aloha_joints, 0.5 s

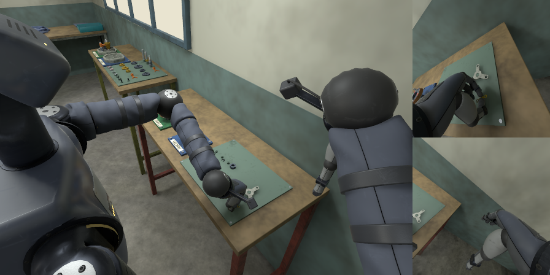R joints 100 60 -62 111 -101 98 -133, 506 -276 356, 0 0 -100, 100 0 0, 96, tips 15 -12 123, 21 106 124, 4 106 125, -13 107 122, -28 104 102. L joints 86 5 -110 100 50 -89 123, 486 -38 17, 0 0 -100, -94 -33 0, 0, tips 18 -36 107, 19 -54 107, 7 -44 64, -10 -42 57, -22 -41 52. Torso joints 703. Base. Camera 131 -389 672, 45 67 -60, 83 -56 0
[1.502, 0.086, -1.918, 1.746, 0.867, -1.561, 2.139, 0.00, 0.018, -0.036, 0.107, 0.019, -0.054, 0.107, 0.007, -0.044, 0.064, -0.010, -0.042, 0.057, -0.022, -0.041, 0.052, 1.737, 1.045, -1.083, 1.938, -1.764, 1.715, -2.324, 1.00, 0.015, -0.012, 0.123, 0.021, 0.106, 0.124, 0.004, 0.106, 0.125, -0.013, 0.107, 0.122, -0.028, 0.104, 0.102, 0.703, 0.000, 0.000, 0.000]

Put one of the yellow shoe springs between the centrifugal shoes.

[1.550, 0.171, -1.977, 1.875, 0.783, -1.404, 1.993, 0.00, 0.018, -0.039, 0.105, 0.019, -0.051, 0.105, 0.007, -0.045, 0.064, -0.010, -0.042, 0.057, -0.021, -0.041, 0.052, 1.736, 1.046, -1.084, 1.939, -1.765, 1.714, -2.324, 1.00, 0.015, -0.012, 0.123, 0.021, 0.106, 0.124, 0.004, 0.106, 0.125, -0.013, 0.107, 0.122, -0.028, 0.104, 0.102, 0.704, 0.000, 0.000, 0.000]
